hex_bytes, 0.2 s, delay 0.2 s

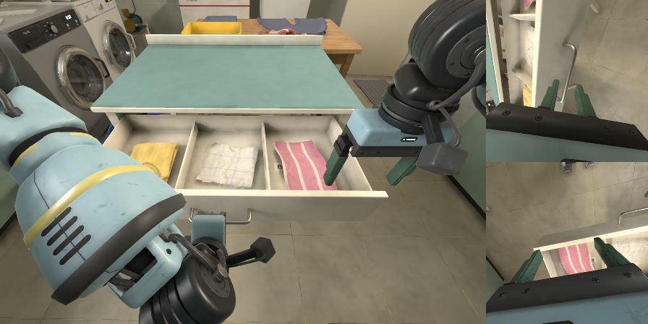R 202 267 205, 0 100 0, -100 0 0, 100. L -52 396 170, 1 73 68, -1 68 -73, 31. Base. Head 0 48. Camera 1150, 0 74 67, 100 0 0

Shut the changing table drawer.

8008008008008008001797FA80C8D2800800800B7C800800800800800
